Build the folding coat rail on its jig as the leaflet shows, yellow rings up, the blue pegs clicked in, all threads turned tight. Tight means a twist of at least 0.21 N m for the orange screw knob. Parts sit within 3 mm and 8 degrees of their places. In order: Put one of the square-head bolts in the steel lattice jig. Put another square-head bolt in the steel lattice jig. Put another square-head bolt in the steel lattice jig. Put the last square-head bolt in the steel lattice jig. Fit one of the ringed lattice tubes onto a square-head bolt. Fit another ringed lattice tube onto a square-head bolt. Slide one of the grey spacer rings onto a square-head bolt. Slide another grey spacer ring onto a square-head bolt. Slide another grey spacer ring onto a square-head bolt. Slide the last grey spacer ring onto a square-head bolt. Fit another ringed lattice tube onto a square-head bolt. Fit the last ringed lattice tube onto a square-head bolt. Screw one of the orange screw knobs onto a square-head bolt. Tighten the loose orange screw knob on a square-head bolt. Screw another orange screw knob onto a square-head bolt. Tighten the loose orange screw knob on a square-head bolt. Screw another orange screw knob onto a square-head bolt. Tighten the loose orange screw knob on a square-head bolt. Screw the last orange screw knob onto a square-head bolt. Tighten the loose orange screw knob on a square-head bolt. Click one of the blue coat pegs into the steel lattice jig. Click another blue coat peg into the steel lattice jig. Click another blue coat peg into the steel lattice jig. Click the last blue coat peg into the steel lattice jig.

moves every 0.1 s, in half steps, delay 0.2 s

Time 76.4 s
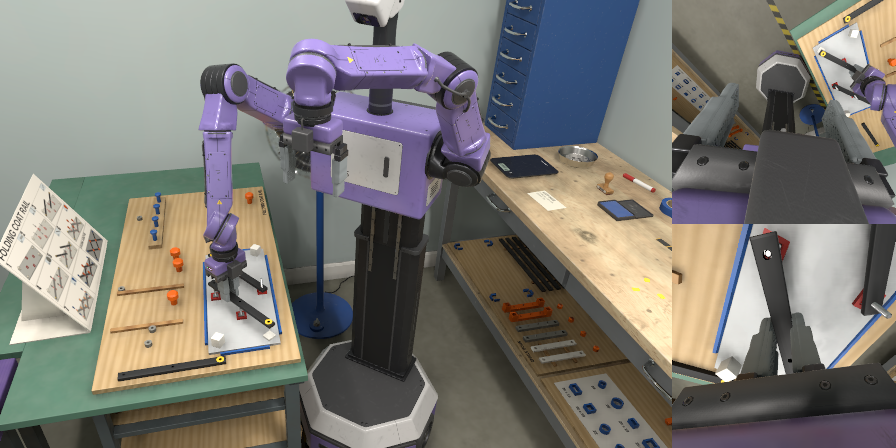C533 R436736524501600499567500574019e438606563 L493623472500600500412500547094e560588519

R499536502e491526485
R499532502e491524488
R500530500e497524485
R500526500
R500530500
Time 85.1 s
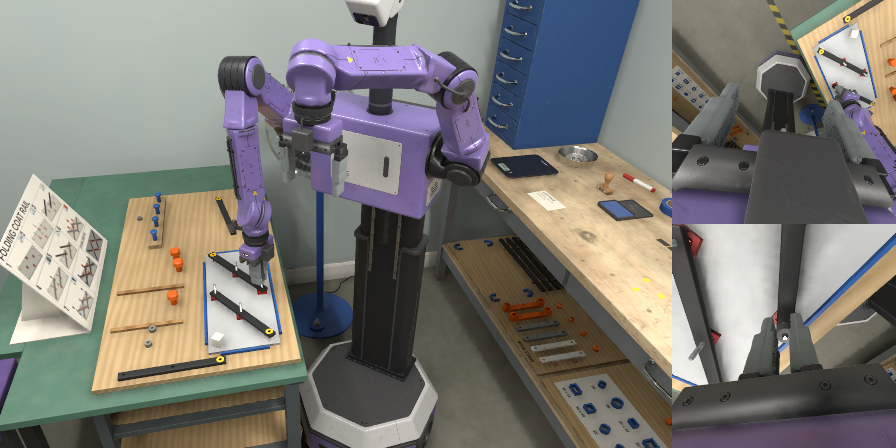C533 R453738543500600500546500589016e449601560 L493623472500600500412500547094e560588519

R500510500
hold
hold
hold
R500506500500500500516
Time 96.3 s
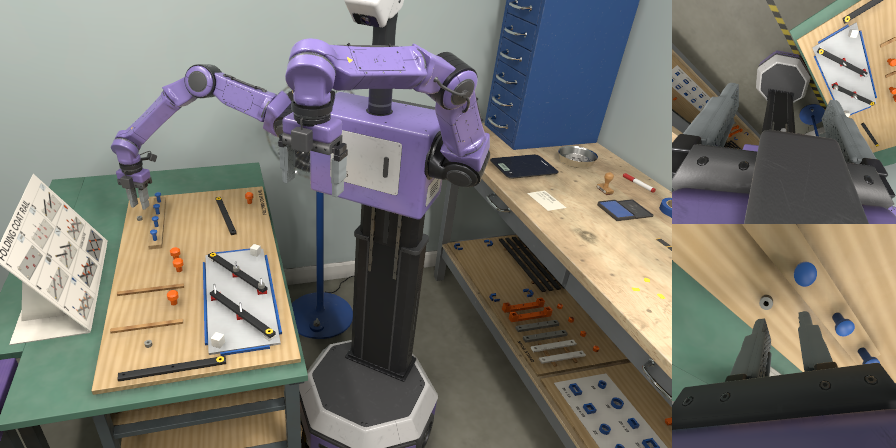C533 R344733633501600499595499470032e409629632 L493623472500600500412500547094e560588519

hold
R500502500502502501500
hold
hold
R500514500
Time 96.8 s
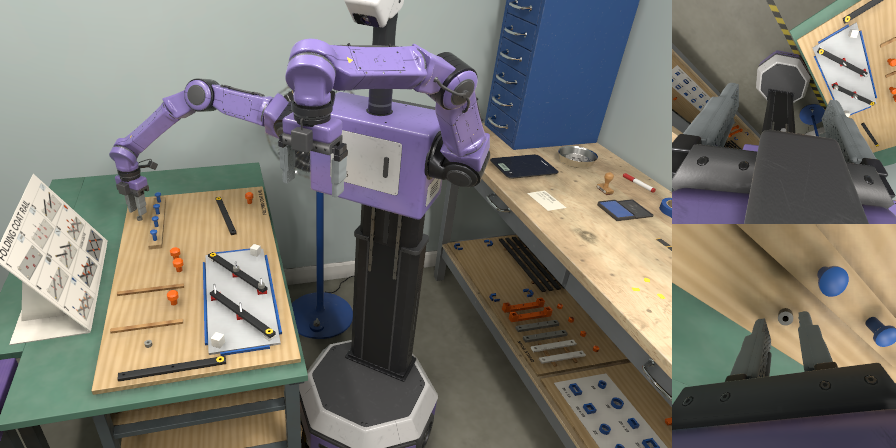C533 R339742637500600500589500455032e408638633 L493623472500600500412500547094e560588519

R501530498
R504538498
R501532498
R500518500
R500508500
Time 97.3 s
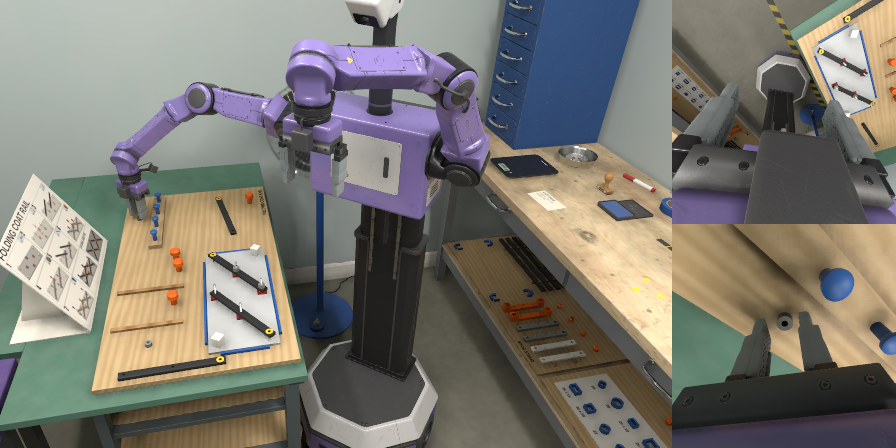C533 R340746636500600500589500455032e408642634 L493623472500600500412500547094e560588519

hold
R501500498500500500468
hold
hold
hold
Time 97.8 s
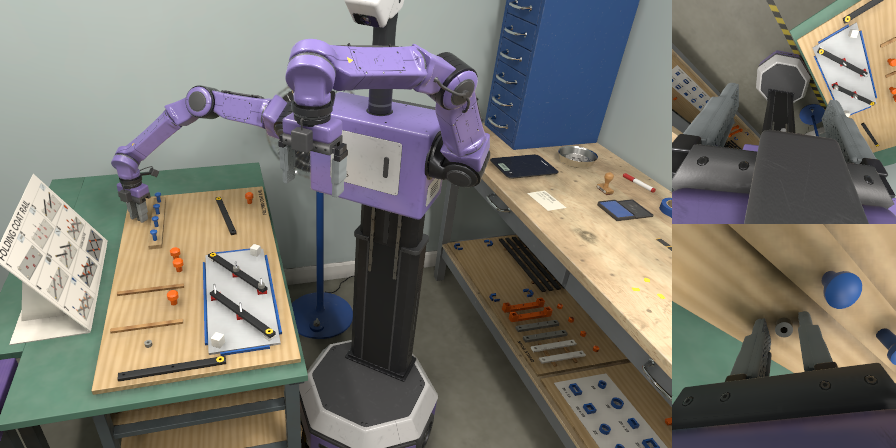C533 R340748636500600500589500455032e408644635 L493623472500600500412500547094e560588519

R502498501
R502486501
R500470500
R498444499
R501428498
R502420501
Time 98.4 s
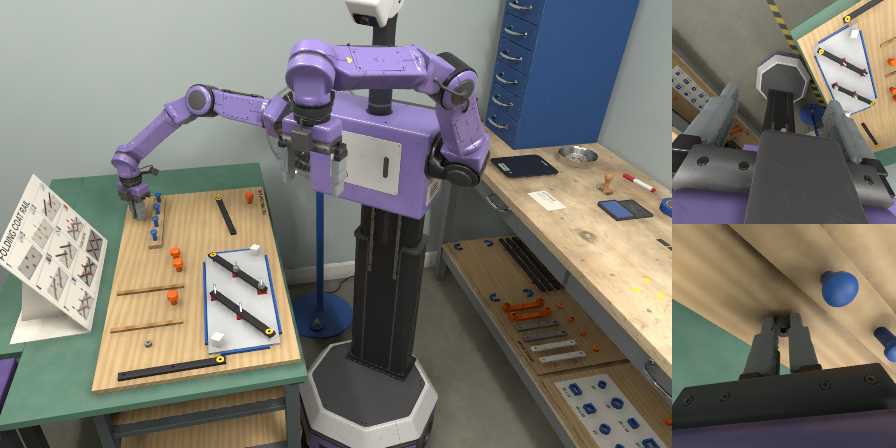C533 R340746636500600500589500455016e408642634 L493623472500600500412500547094e560588519

R502426501
R502452501
hold
hold
R500500500
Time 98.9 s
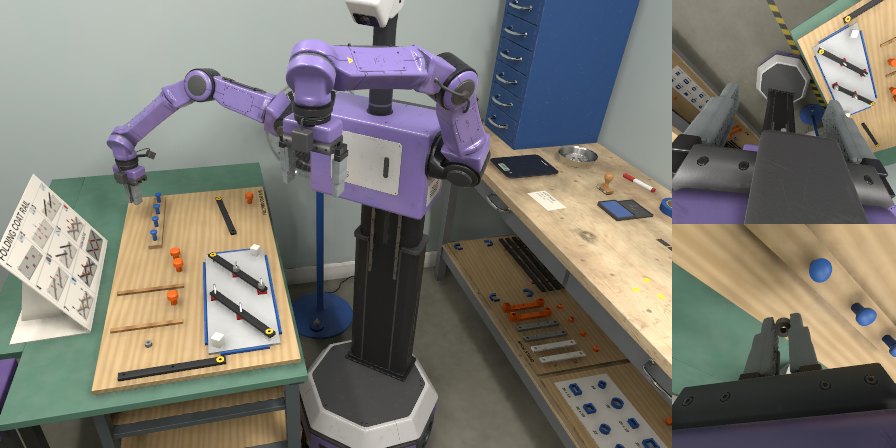C533 R340731636500600500589500455016e409629631 L493623472500600500412500547094e560588519

hold
hold
hold
hold
B500500504
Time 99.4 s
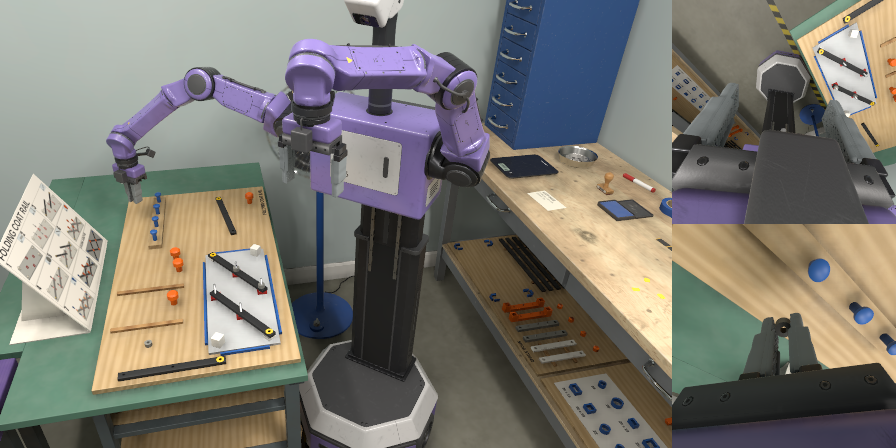C533 R340730636500600500589500455016e409628631 L493623472500600500412500547094e560588519

B500500517
B500500535
R501498496 L505500496 B500500553
R500496493 B500500564
B500500568
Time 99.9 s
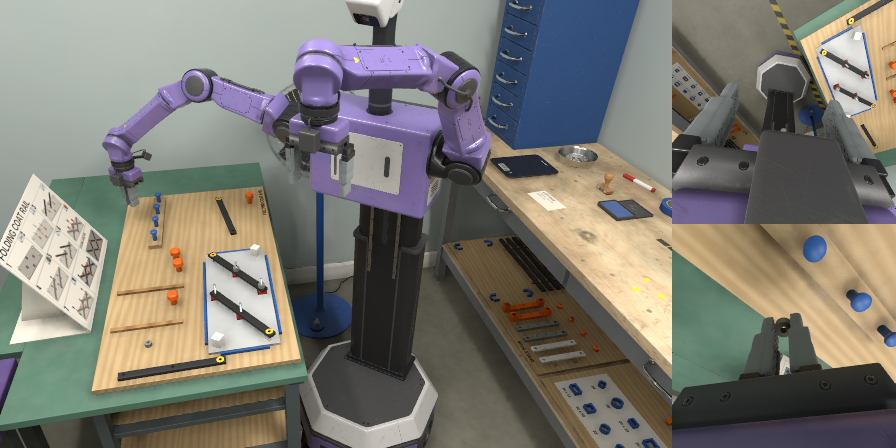C533 R338731628500600499591499459016e408629626 L498623470500600500410500543094e563588520

R502498497 L504500498 B500500566
B500500558
B500500545
R498500503 B500500527
R498500503 L496500502
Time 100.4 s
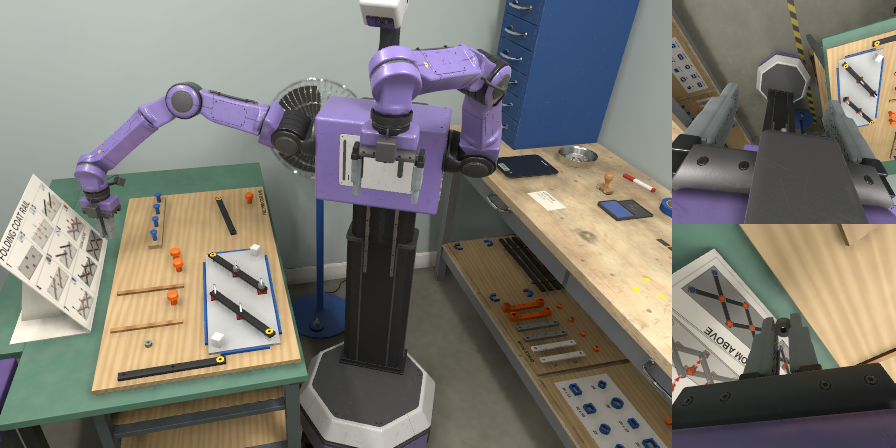C533 R336730581500600500598500480016e404629595 L529624464500600500402500522094e580588527

R498502506
hold
hold
hold
hold
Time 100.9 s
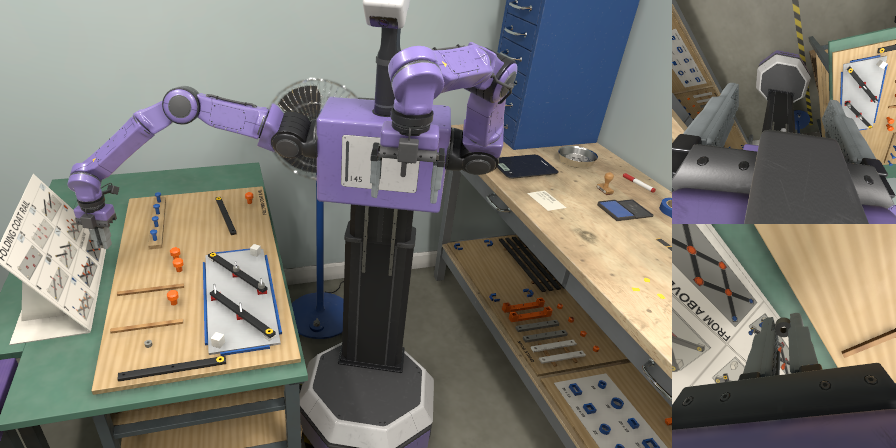C533 R337730572500600500599500485016e404629589 L534623464500600500401500517094e583588530

hold
hold
hold
R508488496
R522478491
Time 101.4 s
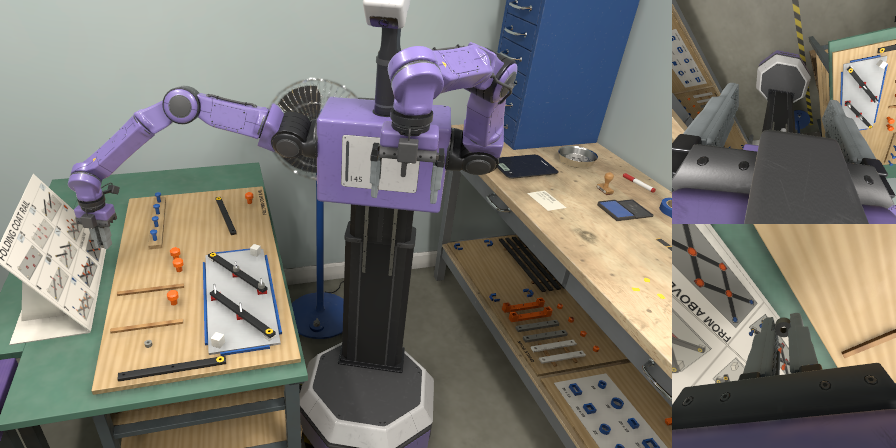C533 R337730572500600500599500485016e404629589 L534624464500600500401500517094e583588529

R547476478
R574484469
R604492456
R627496446
R642498440
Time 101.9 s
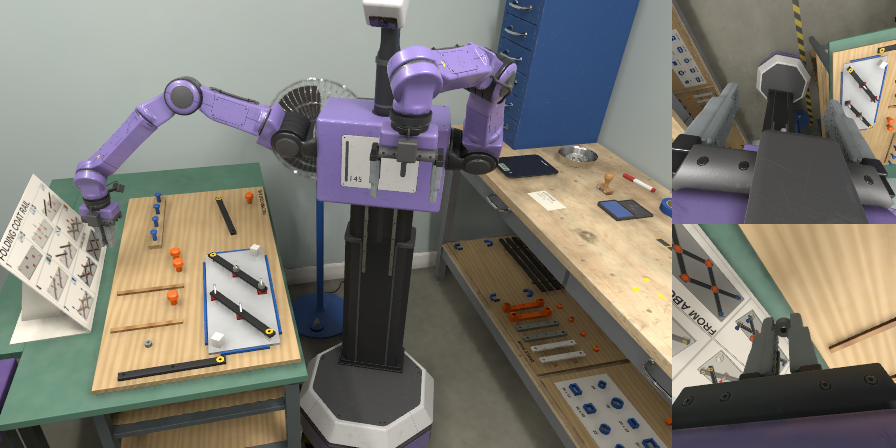C533 R344727569500600500599500485016e407620588 L534624464500600500401500517094e583588529

R647498436
R647500436
R647500436
R649500438
R648500435
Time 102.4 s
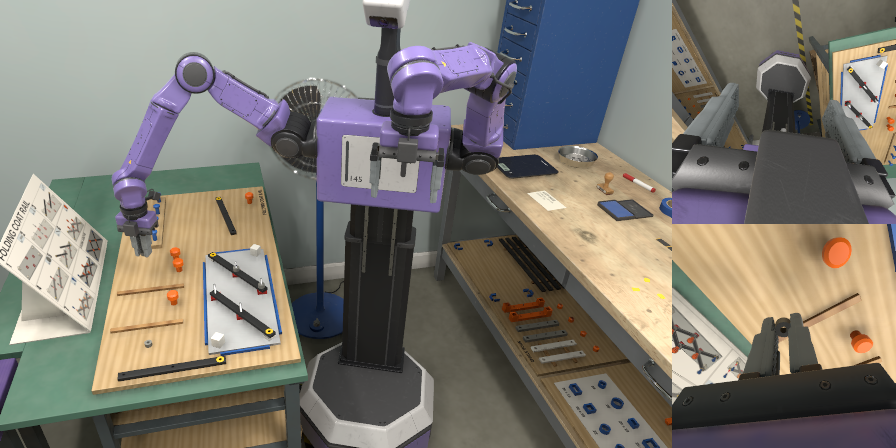C533 R374727556499600500599501485016e418604581 L534624464500600500401500517094e583588529

R647500436498502499500
R642500437
R625502445
R605506455
R572516469
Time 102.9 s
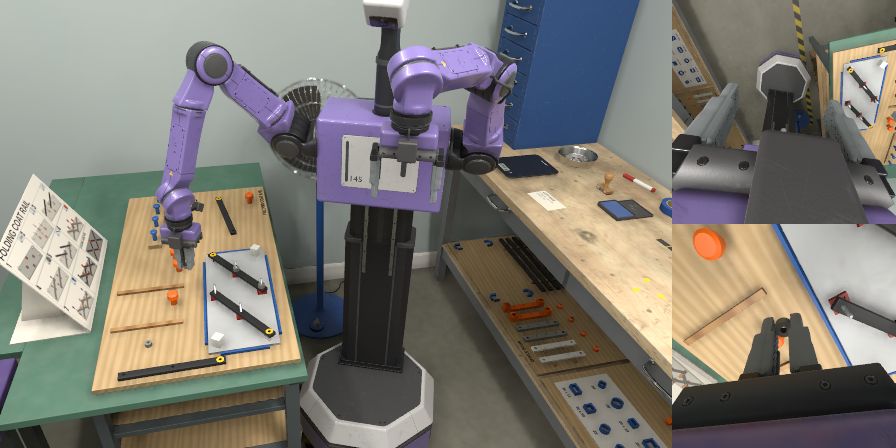C533 R407727542499600500599501484016e431595567 L534624464500600500401500517094e583588529

R543524480
R519520489
hold
hold
hold
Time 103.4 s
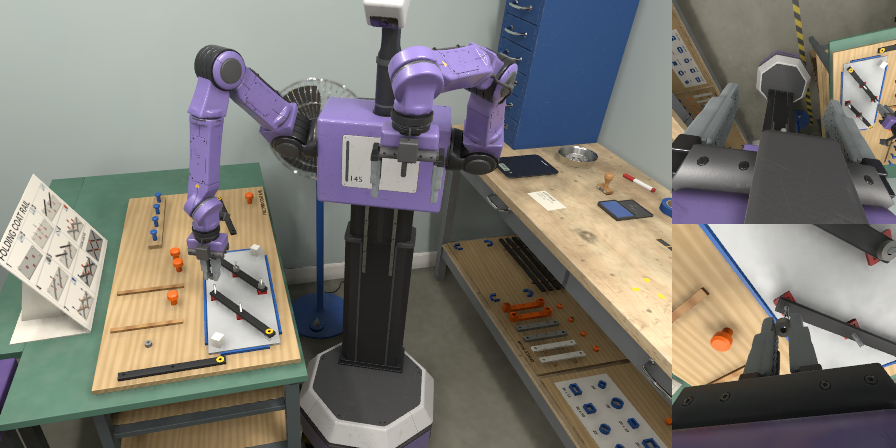C533 R423730536500600500599500484016e437595557 L534624464500600500401500517094e583588529

hold
R501512498
R502524497
R502528497
R500524497
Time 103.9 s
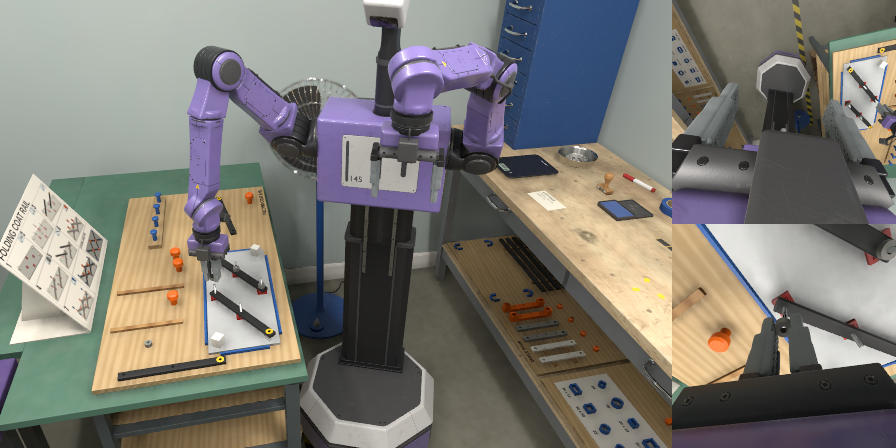C533 R423730536500600499599500484016e437595556 L534623464500600500401500517094e583588529

R500524500
R500530500500500500500
R502532501
R500532500
R500524500
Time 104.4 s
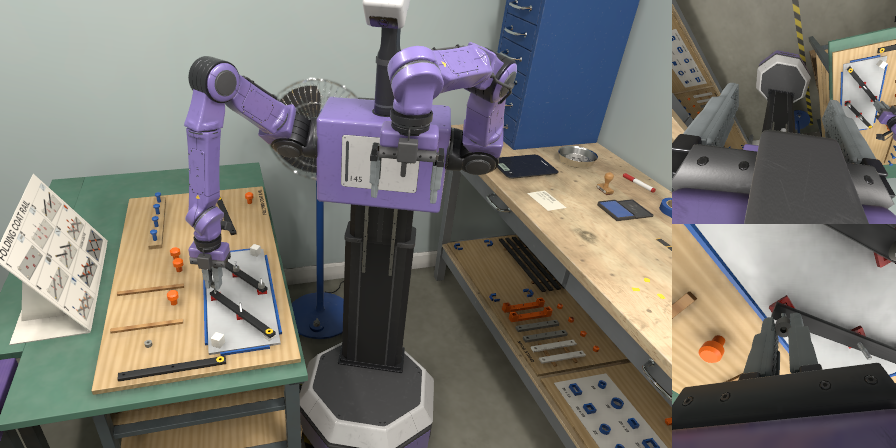C533 R423737535500600500599500484016e434600552 L534624464500600500401500517094e583588529

R500518500
R500510500
hold
hold
hold
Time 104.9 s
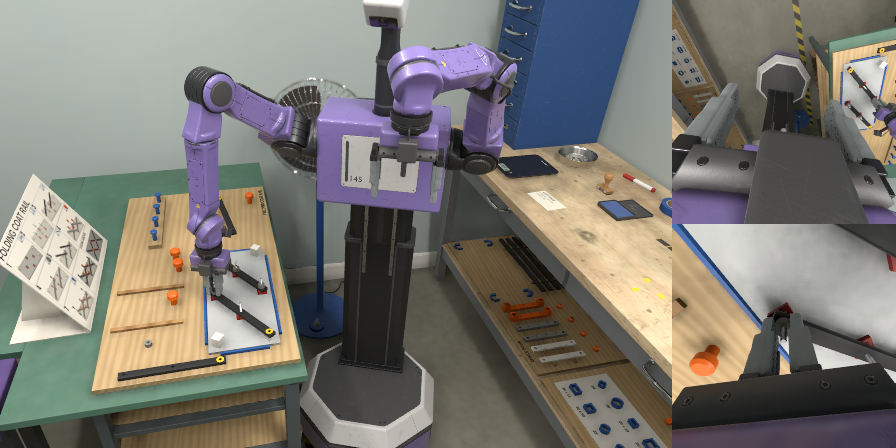C533 R423742535500600500599500484016e433604549 L534624464500600500401500517094e583588529

R500504500501500498516
hold
R500502500500500500500
hold
R500498500
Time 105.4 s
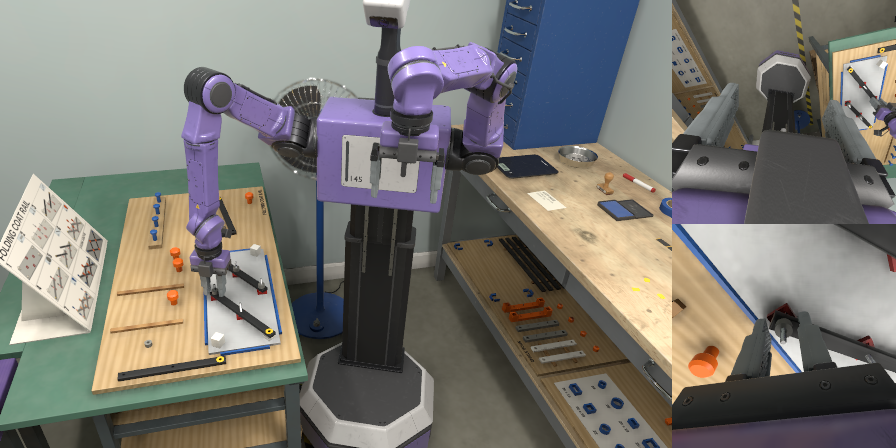C533 R423742535501600500599499484032e432605549 L534624464500600500401500517094e583588529

R500490500
R500476500
R500454500
R497440498500496500500
R481436475500480500500
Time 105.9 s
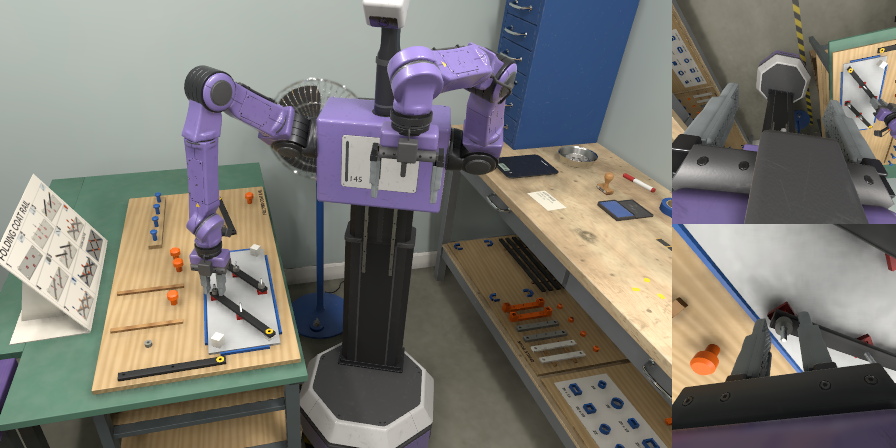C533 R423741535500600499599500484032e433603550 L534624464500600500401500517094e583588529

R461444450500460500500
R435464420502438501500e467508530
R418484399502424501500e440540522
R410498388500414500500e428562508
R407504385500410500500
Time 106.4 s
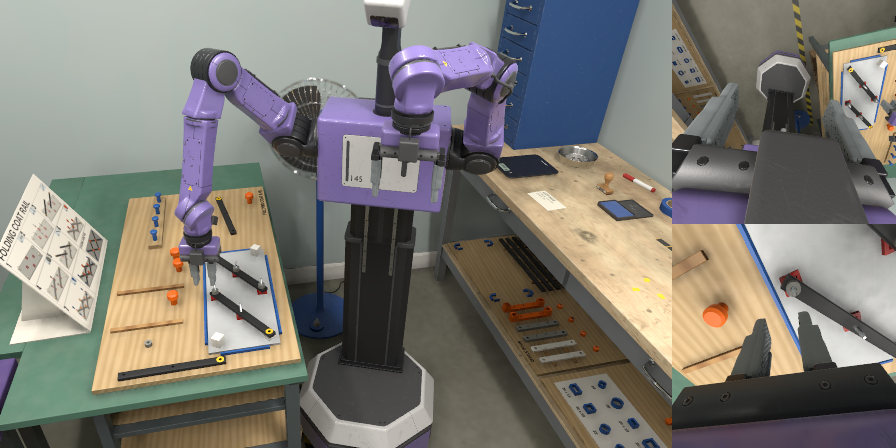C533 R418728528500600499600500505032e434597558 L535623464500600500401500517094e583588529

R410512388500406500500
R414522391499404502500
R427540408499408502500
R442554428497414500500
R466560456497426500500
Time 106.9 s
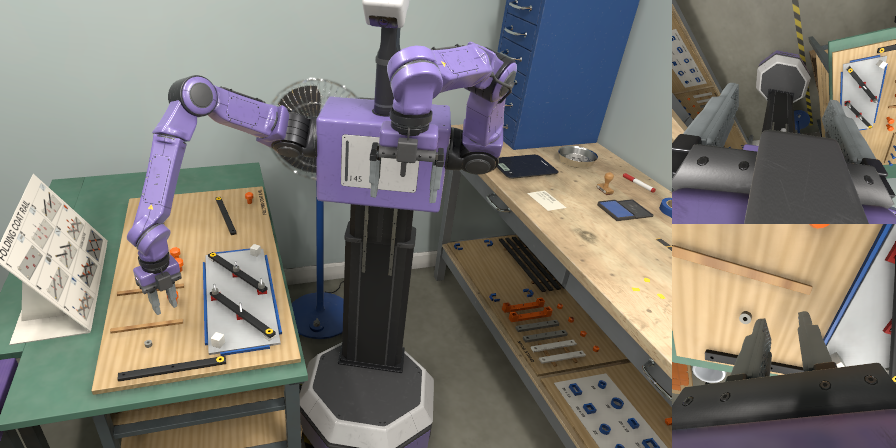C533 R398730502501600501573499569032e419614556 L534623464500600500401500517094e583588530

R483552477497438500500
R496534492499460502500
hold
hold
hold
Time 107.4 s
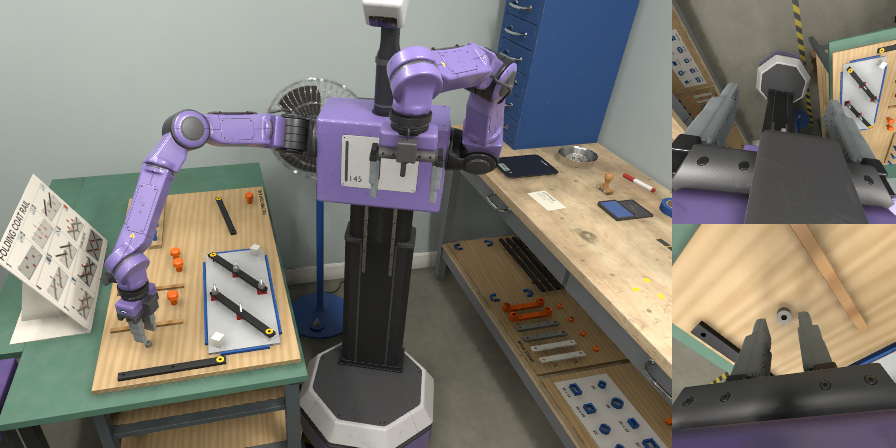C533 R389741492501600501527499596032e415631550 L534624464500600500401500517094e583588530

hold
R500516500
R500530500498500499500
R502538501
R502532501
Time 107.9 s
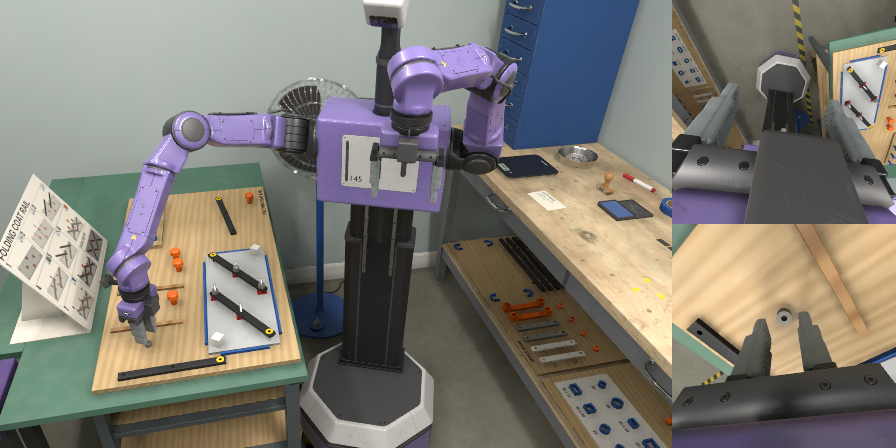C533 R389742492500600500525500597032e415631550 L534624464500600500401500517094e583588529

R502520501
R500508500499500502468
hold
hold
hold
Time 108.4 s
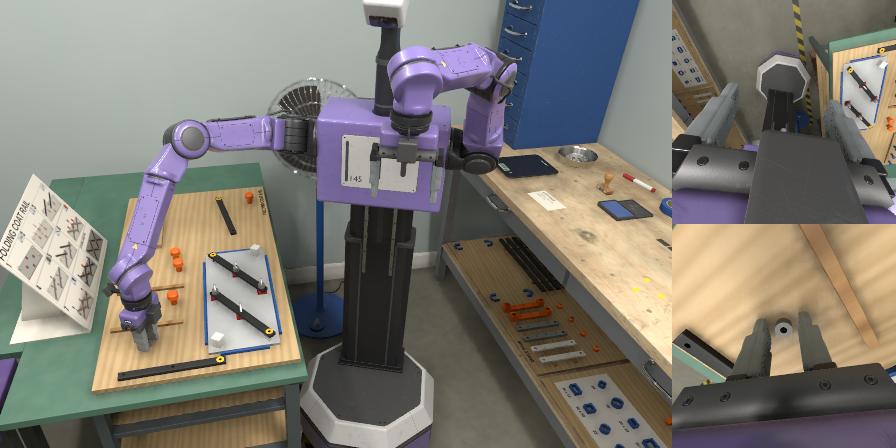C533 R389748492500600500525500597020e415636549 L534624464500600500401500517094e583588530

R501498498
R501486498
R503468500500498500500
R506446505500482500500e501458516
R518430509500464500500
R544420521500446500500
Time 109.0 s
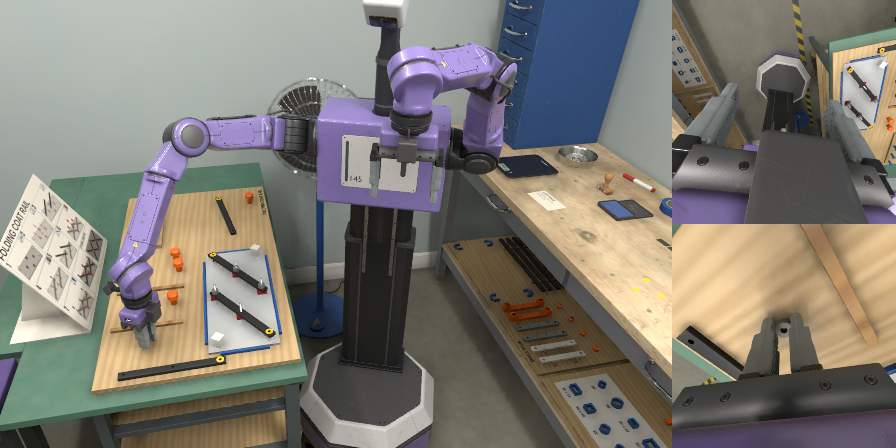C533 R389746492500600499524501597016e415634549 L534624464500600500401500517094e583588529

R574422534501436498500
R602438548503426500500
R620458554503420500500
R629478559502414501500e521440531
R633492560500412500500e524450521
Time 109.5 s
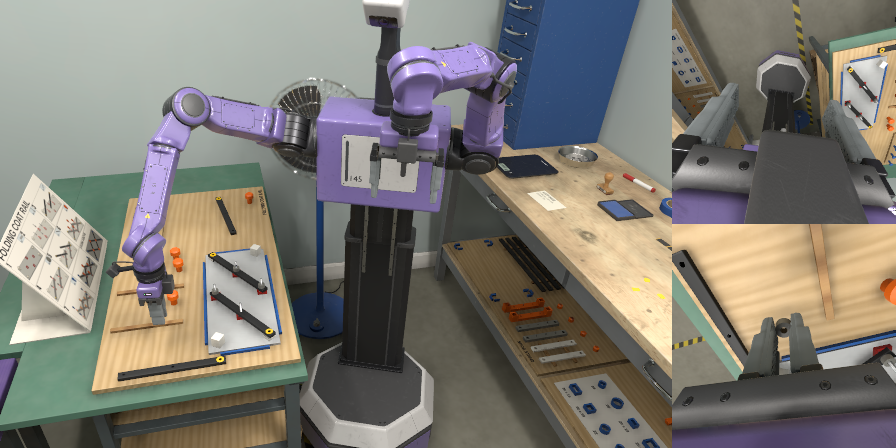C533 R401730497500600499485501599016e415618559 L534624464500600500401500517094e583588529

R633498560501412498500e525456509
R627500557501414498500e526464502
R612504551501418498500e523474493
R594508542500424500500e520484487
R565516530500434500500e512498481
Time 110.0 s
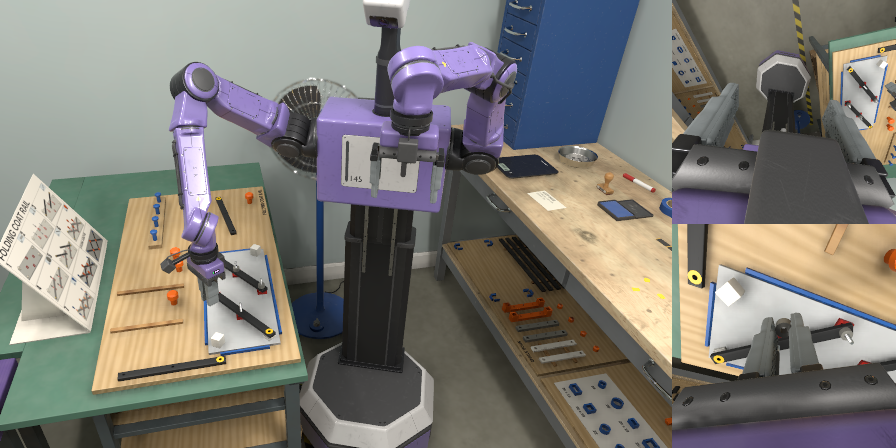C533 R429727511500600499426500568016e421606563 L534623464500600500401500517094e583588529

R539522518501446498500e506506479
R517520508501468498500e501510486
hold
R502502501500496500500
hold
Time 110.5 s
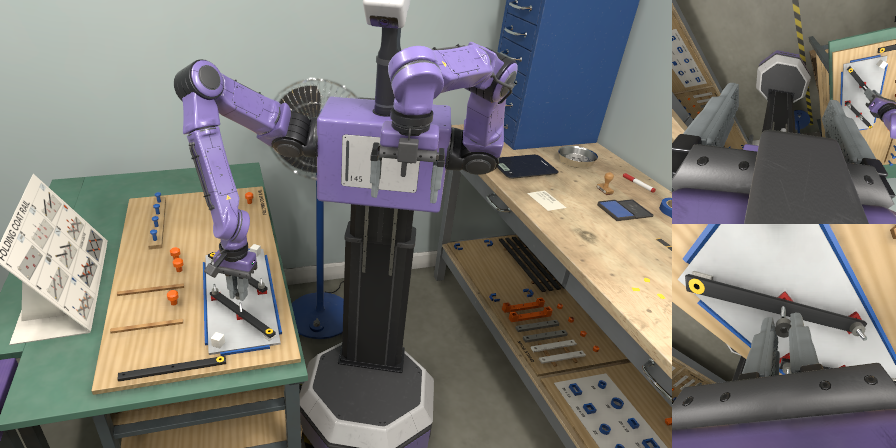C533 R443730517500600500403500526016e424605560 L534624464500600500401500517094e583588529

hold
R500510500
R500522500
R500526500
R500524500
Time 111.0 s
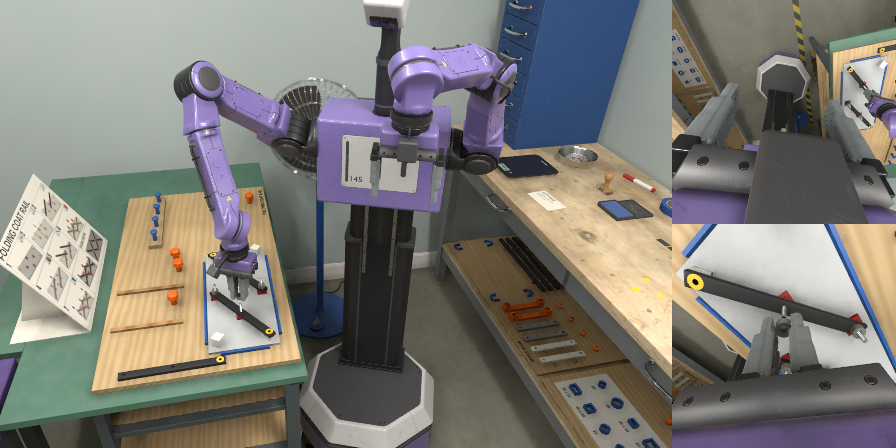C533 R444731517500600500403500524016e424606559 L534623464500600500401500517094e583588529

R500524500
R500530500
R502532501
R502532501
R500526500
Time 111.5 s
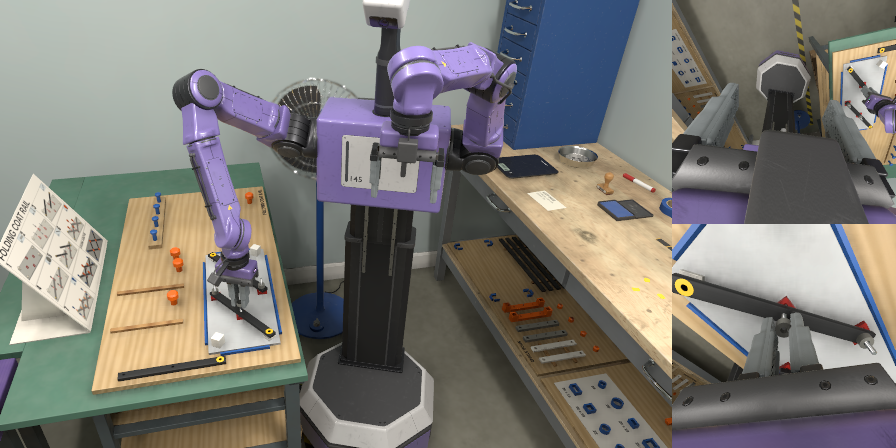C533 R444737517500600500403500524016e424609555 L534623464500600500401500517094e583588529

R500518500
R500510500
hold
hold
hold
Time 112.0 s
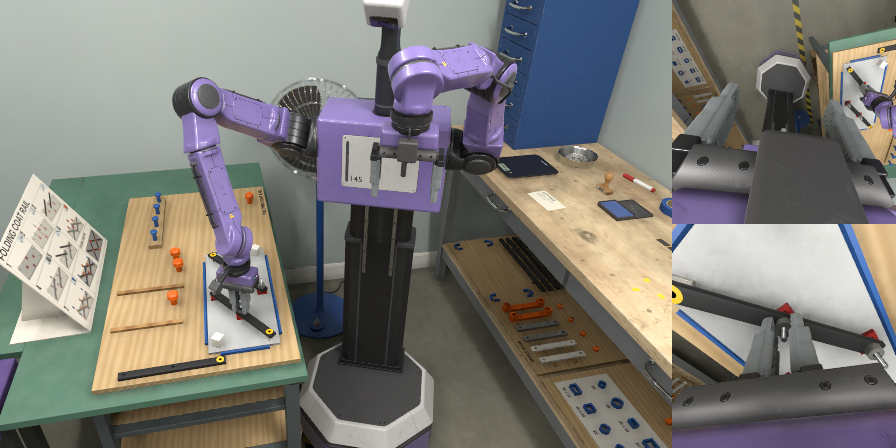C533 R444741517500600500403500524016e424612551 L534623464500600500401500517094e583588529

R500506500500500500515
hold
hold
hold
hold
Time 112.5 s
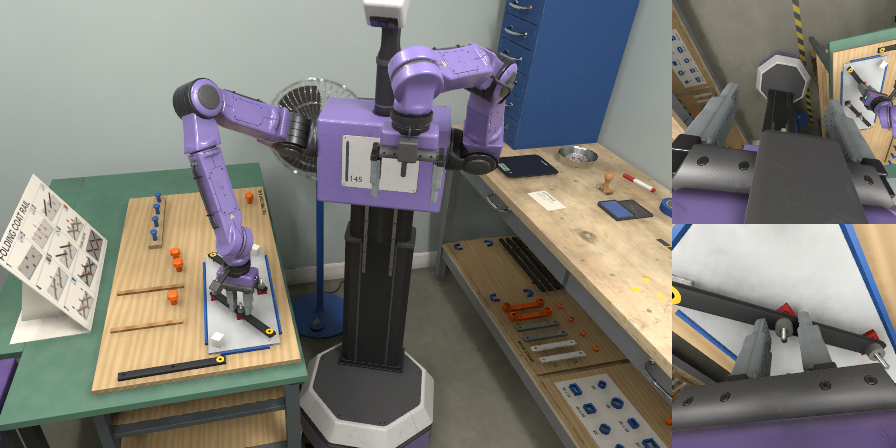C533 R444742517500600499403500524032e424612550 L534624464500600500401500517094e583588529

R500490500
R500476500
R500456500
R497442498500498500506
R482438481501478498500
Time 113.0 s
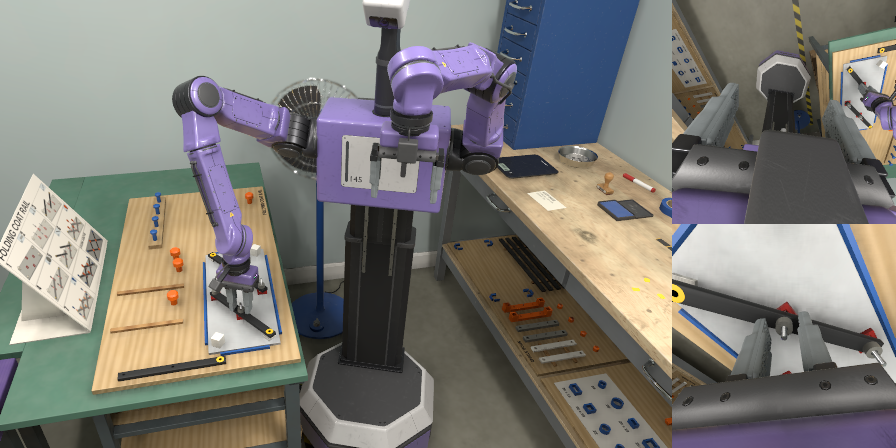C533 R444740517500600499403500524031e424611552 L534624464500600500401500517094e583588529

R459444458500454500500
R432464430500430500500
R416482413502416501500
R408496404502404501500
R406500400500394500500e482556468
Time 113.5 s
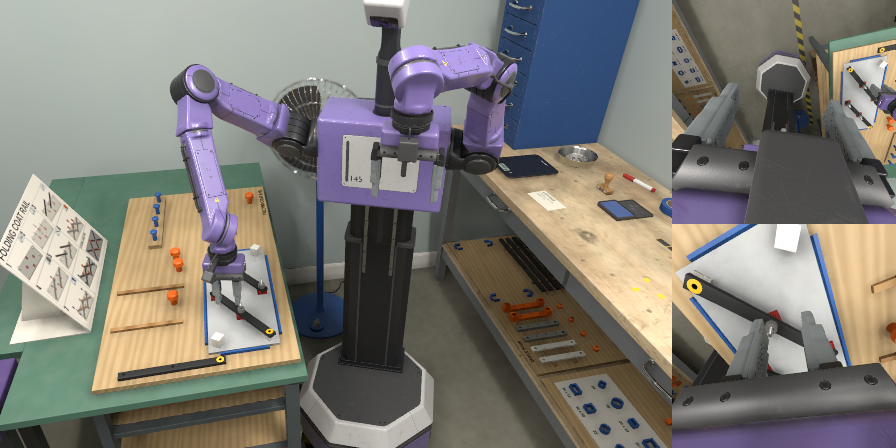C533 R436728509500600499400500495037e420609562 L534623464500600500401500517094e583588529

R406500400500388500500e489556461
R406500400499384502500e497558452
R407506401499384502500e503568444
R409516405497386500500e512572436
R421532416497392500500
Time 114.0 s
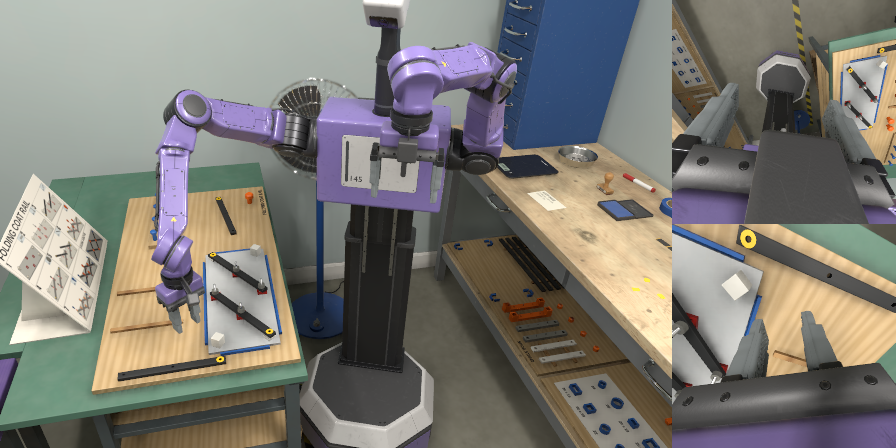C533 R415728486500600500437501423037e416621555 L534623464500600500401500517094e583588529

R437544434497400500500
R460550457499414502500
R480546477498428503500
R493530490498454503500
hold
